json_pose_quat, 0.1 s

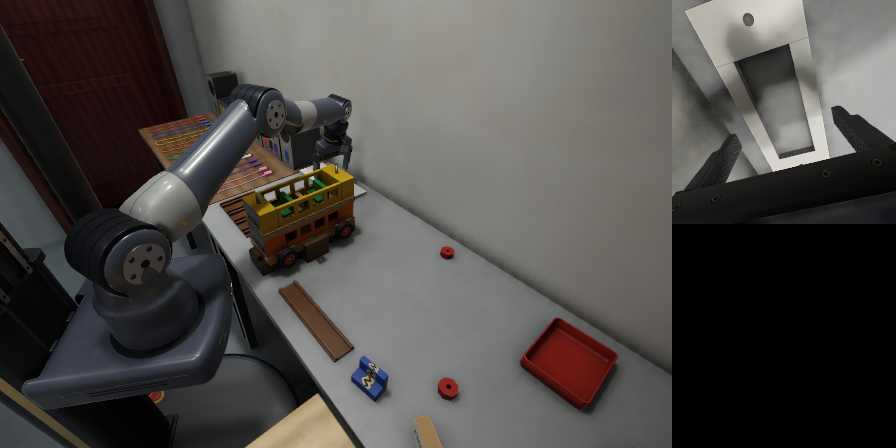R 471 554 51, -8 16 -98, -89 -46 0, 110. Base. Camera 337 -426 594, 12 78 -62, 99 -16 -2
{"arm": {"position": [0.471, 0.554, 0.051], "rotation": [0.047, -0.850, 0.519, 0.076], "gripper": 0.110}, "base": [0.000, 0.000, 0.000]}

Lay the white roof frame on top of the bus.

{"arm": {"position": [0.471, 0.555, 0.047]}}
